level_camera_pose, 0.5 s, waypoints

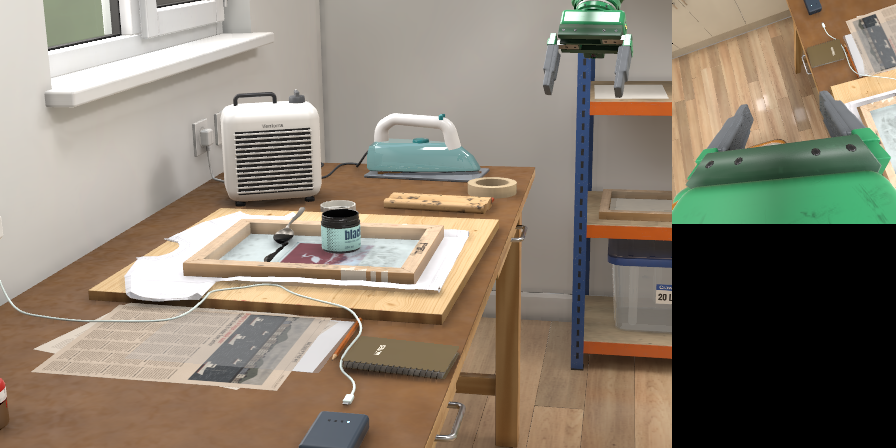R 365 228 1629, -26 76 -60, -92 -1 39, 94. Camera 587, -1 26 97, 100 3 0
R591557657474576440408499539094

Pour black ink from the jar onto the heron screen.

R586560663472577442410499543094
